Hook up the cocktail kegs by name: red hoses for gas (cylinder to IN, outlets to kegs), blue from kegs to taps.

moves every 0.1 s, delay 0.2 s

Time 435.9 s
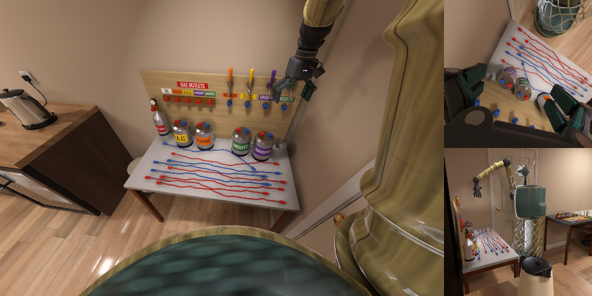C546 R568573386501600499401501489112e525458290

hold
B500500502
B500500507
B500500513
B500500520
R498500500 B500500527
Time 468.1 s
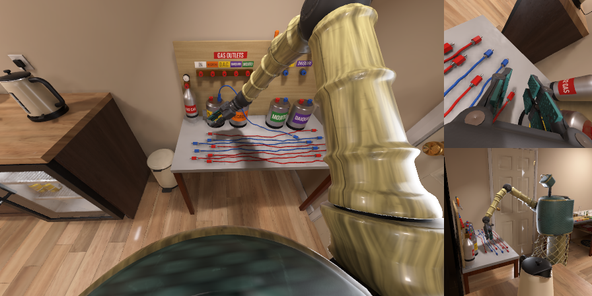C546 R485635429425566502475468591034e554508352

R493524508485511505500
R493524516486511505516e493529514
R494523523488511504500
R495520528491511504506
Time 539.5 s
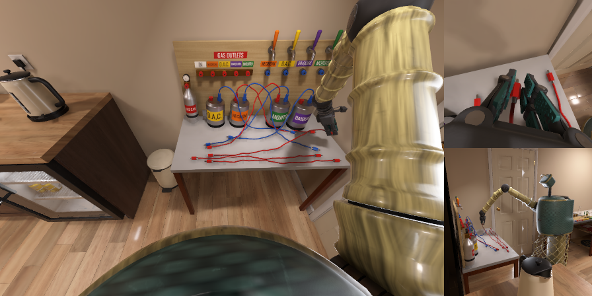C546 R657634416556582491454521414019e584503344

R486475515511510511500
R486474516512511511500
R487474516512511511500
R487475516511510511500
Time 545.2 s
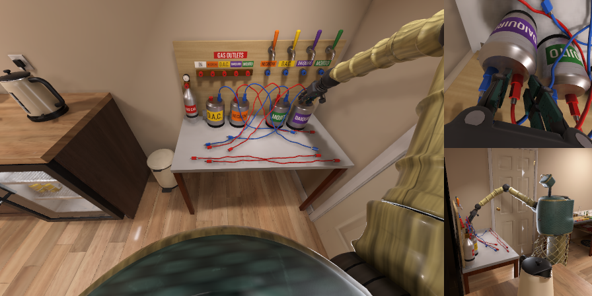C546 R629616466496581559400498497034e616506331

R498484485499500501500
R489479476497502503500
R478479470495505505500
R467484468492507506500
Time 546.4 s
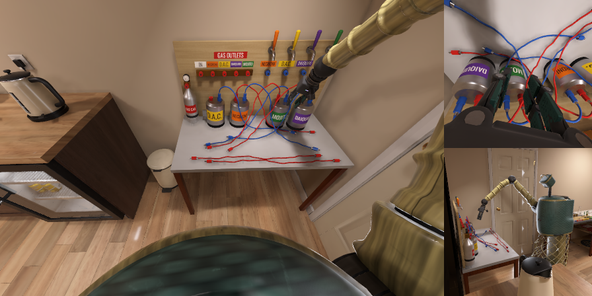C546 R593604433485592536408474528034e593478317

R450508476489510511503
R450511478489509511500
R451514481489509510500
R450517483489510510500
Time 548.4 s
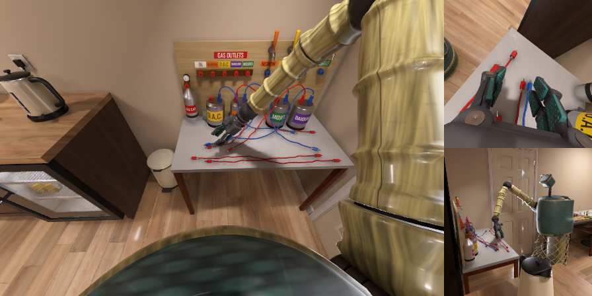C546 R488640397432573498478482596056e575501345

R453519487491509510503e512544523
R458518489491509509500e511544521
R462515490492508508500e513545519
R472511492494506507500e514538514
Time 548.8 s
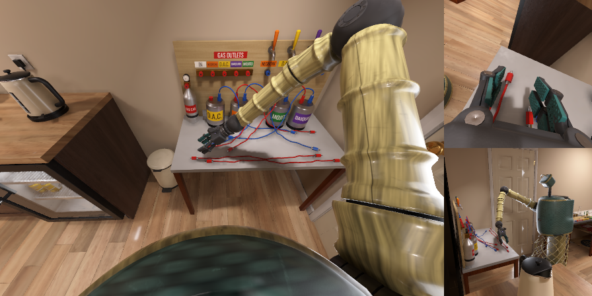C546 R470647391424564498491493599059e577513352

R483507495497504505500e511527509
R491504498499502502500e506516505
Re503508502
hold
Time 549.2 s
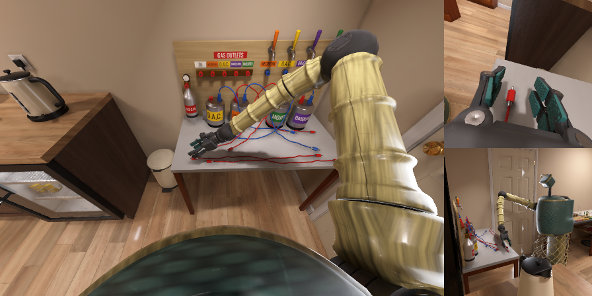C546 R459652388418558500499500600059e581528358

hold
R500509499500499501471
R499518498500498501500
R499522499500498500500
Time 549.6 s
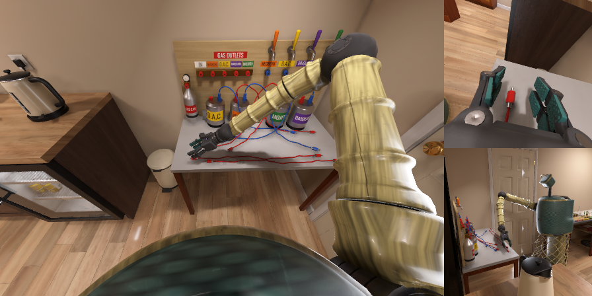C546 R459652388418558500500500600059e582530359

R499519499500498500500
R500516499e494512505
R500513500e496511504
R500507500
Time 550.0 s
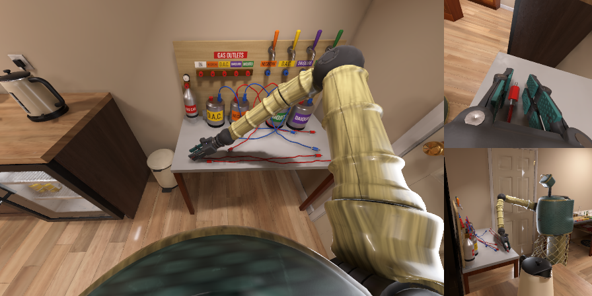C546 R459662388418557497496500600030e580538362

hold
R500501499
R500501500500500500470
hold
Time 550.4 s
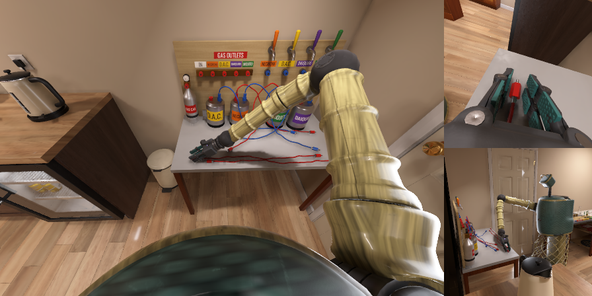C546 R459664388418557497496500600030e580540363

hold
hold
R500499500
R500489500501498500500
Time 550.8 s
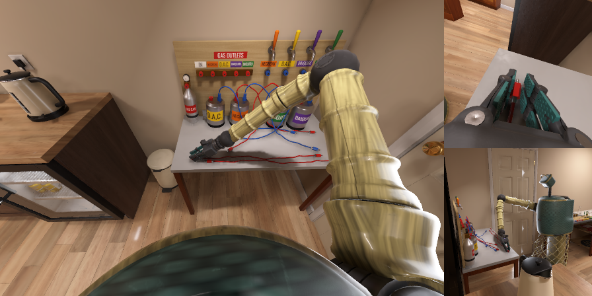C546 R459664388418557497496500600019e580540363

R500476501502495501500
R502465504503490503500
R504460507505485504500
R509462511506483505500
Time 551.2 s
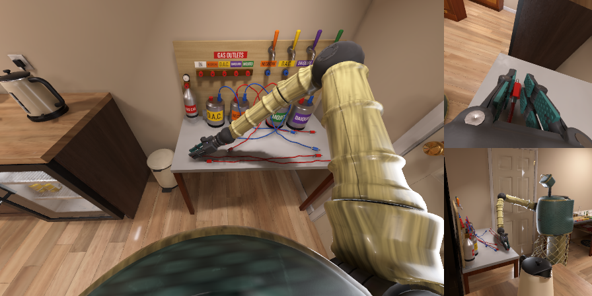C546 R459657388417556494491498600019e578534361

R511465513507483505500
R513467514507483505500
R513467514508483504500
R513467513509483503500
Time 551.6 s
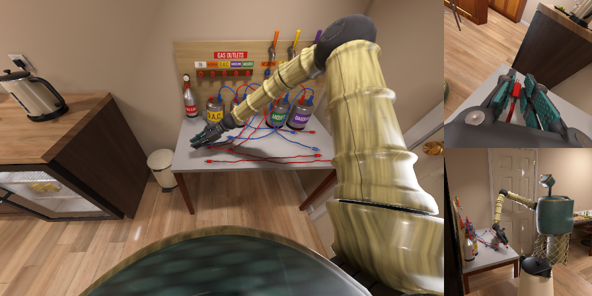C546 R463641393417551478468488594019e573521357

R513466513510483502500
R512467513511484501500
R511467514511484500500
R511469514511485499500
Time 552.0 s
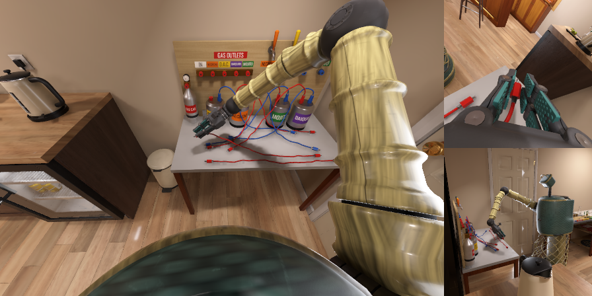C546 R469627399422552465447474580019e572515354

R510471515512485498500
R509473515512486497500
R508474516513486496500
R507476516513486495500
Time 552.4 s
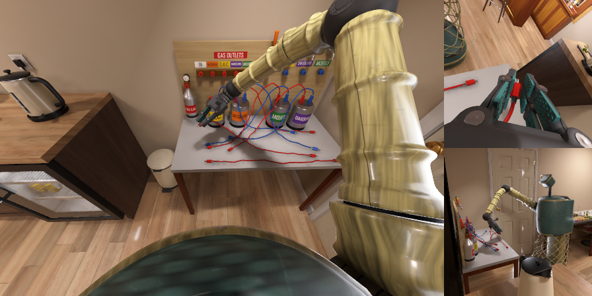C546 R475612406433561458428462558019e567506350

R507477516513486495500
R506480517513487495500
R505482519513488494500
R504484519513488494500
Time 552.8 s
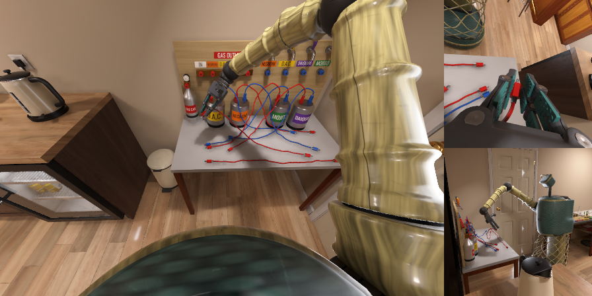C546 R478603413445572458417458537019e562502347

R504486520514488495500
R504489522515488495500
R504492524515489495500
R503494526515489495500
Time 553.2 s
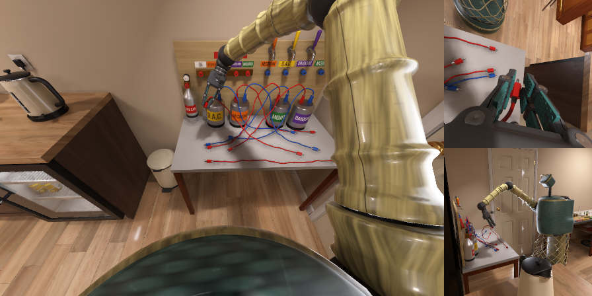C546 R480597422459584465409460512019e555498345

R503496527516490496500
R502499529516490497500
R502502530517491497500
R501505532518492498500
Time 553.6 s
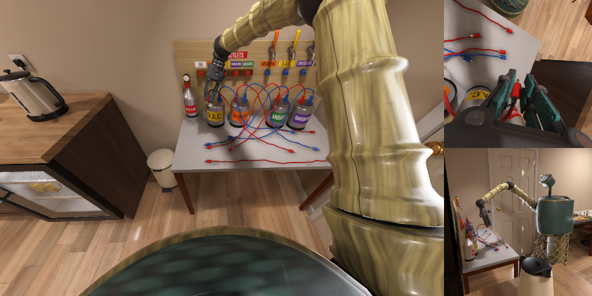C546 R482594434469593479407466489019e550498345

R501506533518493498500
R501507534519493499500
R501509533519494500500
R502509533519495500500
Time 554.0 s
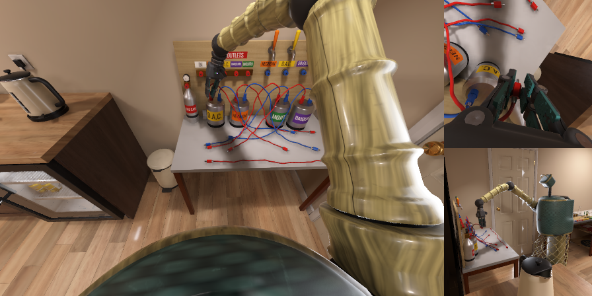C546 R482597450474596502409476467019e546500346

R502508532519496500500
R502507532520496500500
R502508530520497501500
R502509528519498501500
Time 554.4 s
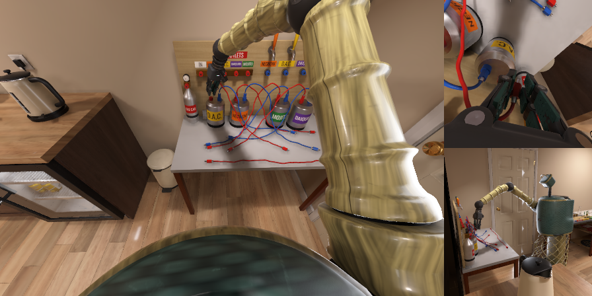C546 R483600462473593523412485456019e546501347

R502510524517498500500
R501515515513499500500
R500517507508500500500
R500511502
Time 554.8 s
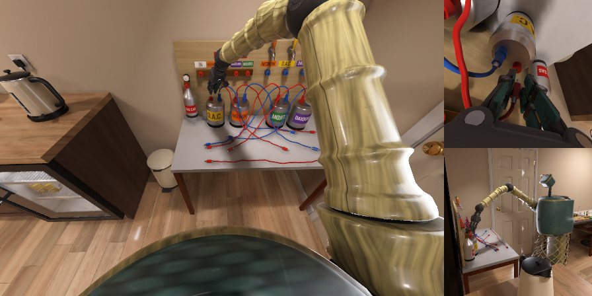C546 R484604474471584545414497449019e546503349

R500504500501500500500
hold
R500500499
hold
